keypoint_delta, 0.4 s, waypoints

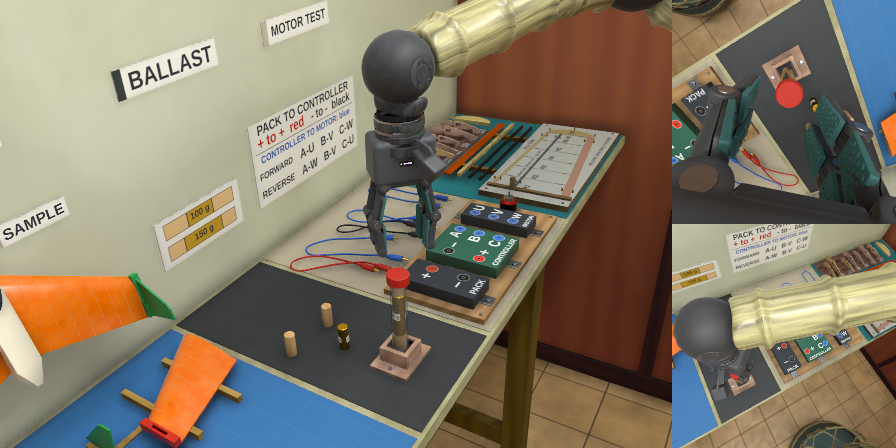R 56 431 734, -1 100 0, -98 -1 -19, 54. Camera 1518, -4 49 87, 100 8 0

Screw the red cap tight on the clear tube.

R552466504497500506502501489
